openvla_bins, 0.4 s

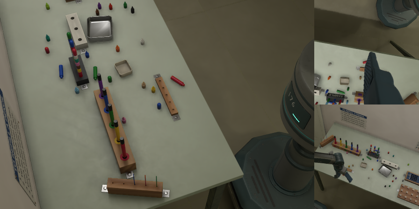R 212 -347 1278, 1 55 83, 24 81 -54, 90. Base. Camera 1217, -1 -55 -83

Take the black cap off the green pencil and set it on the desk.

128 128 128 128 128 128 255 143 70 128
